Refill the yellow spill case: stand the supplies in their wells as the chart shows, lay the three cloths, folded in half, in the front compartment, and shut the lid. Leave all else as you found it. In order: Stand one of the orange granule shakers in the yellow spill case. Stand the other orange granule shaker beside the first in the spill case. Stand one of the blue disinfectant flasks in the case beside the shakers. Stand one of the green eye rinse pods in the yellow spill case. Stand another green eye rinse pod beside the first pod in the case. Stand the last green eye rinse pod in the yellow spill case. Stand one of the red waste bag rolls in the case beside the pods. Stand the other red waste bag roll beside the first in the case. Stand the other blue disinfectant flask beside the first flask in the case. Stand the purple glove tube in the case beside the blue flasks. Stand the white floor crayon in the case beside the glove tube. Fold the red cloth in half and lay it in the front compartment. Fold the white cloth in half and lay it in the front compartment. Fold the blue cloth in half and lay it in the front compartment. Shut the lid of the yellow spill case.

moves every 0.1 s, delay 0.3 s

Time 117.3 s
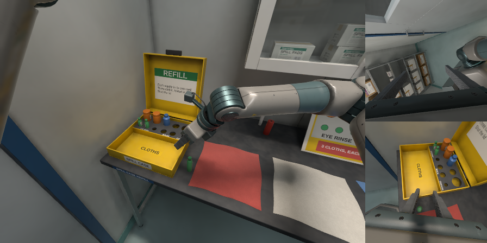C536 R501605350459585535564499577043e614545326 L426467223478573436537567564128e446489311 E498536

R501531495499500499500
R498528499
R497523501
R497517501
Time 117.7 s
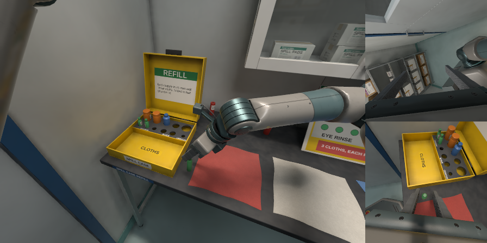C536 R506612343461586533564500577043e616550325 L426467223478573436537567564128e446488311 E498536

R498511500e497506502
hold
hold
hold
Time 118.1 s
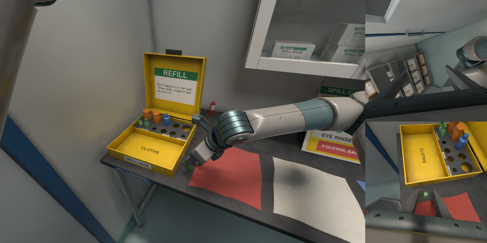C536 R505620344461586532564500577043e615555326 L426467223478573436537567564128e446488310 E498536

hold
hold
hold
hold
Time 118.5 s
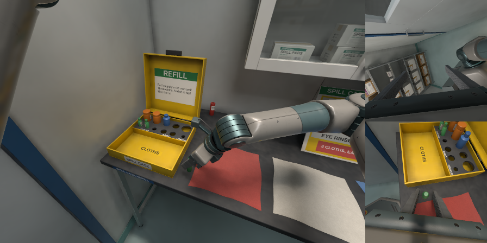C536 R505621344461586532564500577043e615555326 L426468223478573436537567564128e446489311 E498536

R499499499
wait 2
R499499499500500500496
R498499499
hold
R499499499500500500496
hold
R500499499500500500496
hold
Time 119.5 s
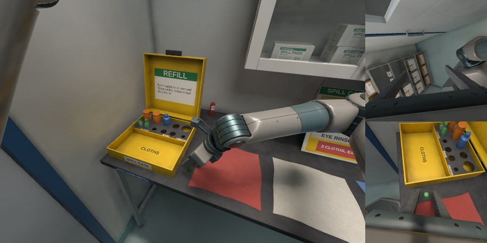C536 R505621344461586532564500577035e615555326 L426468223478573436537567564128e446489311 E498536

R500499499500500500496
hold
R499499499500500500496
hold
